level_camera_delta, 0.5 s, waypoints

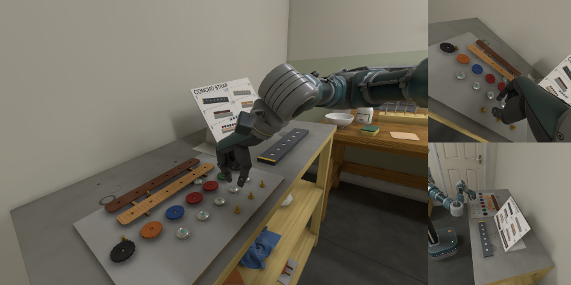R 25 251 387, 0 100 0, -76 0 65, 7, tips 15 31 125, 15 62 125, 6 44 75, -10 40 66, -21 39 60. Base. Camera 352, -3 37 93, 100 9 0

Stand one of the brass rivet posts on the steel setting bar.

R503574501500500500501t500500500i500501500m500500499r500500500l500500500
